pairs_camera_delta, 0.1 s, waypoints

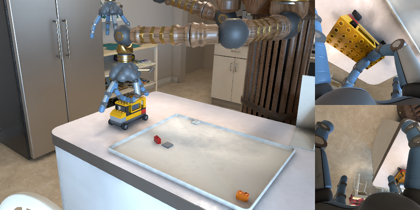R -255 -392 1650, -1 94 35, 37 33 -87, 195, tips 0 -110 179, 109 0 179, 0 109 179, -109 0 179. L -134 -9 1258, -1 94 34, 78 22 -58, 0, tips 0 13 154, 136 0 166, 0 -6 153, -135 0 166. Base. Camera 1439, 1 -94 -35

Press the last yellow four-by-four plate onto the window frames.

R: position x=-3 y=+2 z=+0 rotation rx=+0.1 ry=+0.0 rz=+0.0 ring ring_x=+0 ring_y=+0 ring_z=+0 | L: position x=-1 y=+6 z=+3 rotation rx=-0.1 ry=+0.1 rz=-0.4 grip=+5 thumb thumb_x=+0 thumb_y=+2 thumb_z=+6 index index_x=+3 index_y=+0 index_z=-2 middle middle_x=+0 middle_y=-3 middle_z=+5 ring ring_x=+3 ring_y=+0 ring_z=+2 | base forward=-1 left=+0 turn_left=+0.0
